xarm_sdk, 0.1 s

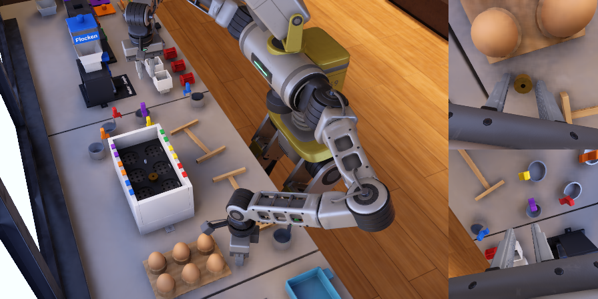R 369 -261 222, -1 -6 -100, 100 -9 0, 26. L 324 325 18, 0 0 -100, -50 -87 0, 39. Base. Camera 629 900 1070, -29 -64 -71, -91 41 0
right.set_servo_cartesian([369.4, -260.6, 221.9, 180.0, 3.5, 84.8])
right.set_gripper_position(198)
left.set_servo_cartesian([324.2, 324.6, 18.0, 179.9, 0.1, -30.1])
left.set_gripper_position(303)
base.move(0.0, 0.0, 0.0)

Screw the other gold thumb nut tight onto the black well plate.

right.set_servo_cartesian([369.3, -260.4, 221.8, 180.0, 3.5, 84.8])
left.set_servo_cartesian([324.2, 324.6, 18.0, 179.9, 0.0, -30.0])
left.set_gripper_position(2)
base.move(0.1, 0.0, 0.0)
